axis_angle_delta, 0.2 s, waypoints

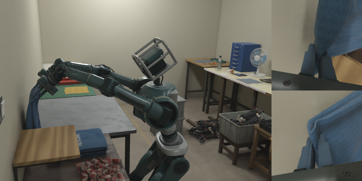R 748 -147 1175, 72 11 -68, -68 -10 -73, 8. L 717 36 1176, 72 12 -68, -68 -8 -73, 8. Base. Camera 398 1448 1639, -16 -94 -29, -99 16 2

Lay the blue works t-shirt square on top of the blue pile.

right position: 0.1 0.1 -1.5; rotation: 0.04 1.00 -0.06 0.6; gripper: 0.4
left position: 0.0 0.1 -1.4; rotation: -0.15 0.81 0.57 0.4; gripper: 0.6
base: -0.1 0.0 0.0
